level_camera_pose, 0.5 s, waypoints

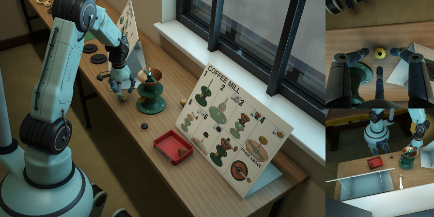R -188 947 1145, 0 100 0, 4 0 100, 56, tips 0 -37 147, 31 18 147, -31 18 146. Camera 988, 0 67 74, 100 1 0
R453737536500600500504500600056t500500500i500500500m500500500

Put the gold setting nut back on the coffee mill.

R453743536500600500504500600057i501500500
